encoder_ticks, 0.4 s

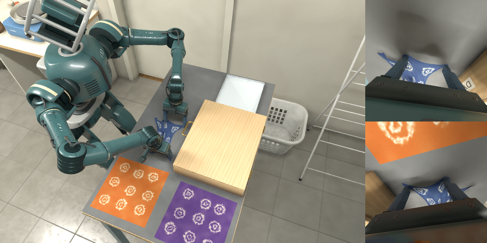R joints 100 37 -120 104 -79 53 -31, 438 -119 15, 0 23 -97, -100 -2 0, 88. L joints 78 34 -92 103 -97 71 -20, 430 65 15, 1 -23 -97, 100 2 0, 88. Torso joints 351. Base. Camera 827 -661 1091, -27 55 -79, 92 38 -5
3187,2469,680,3226,1144,2657,1691,88,2939,2433,1000,3220,948,2861,1821,88,351,0,0,2048

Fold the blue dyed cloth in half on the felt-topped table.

3168,2464,660,3203,1135,2665,1688,91,2926,2432,977,3198,937,2872,1812,90,348,0,0,2048
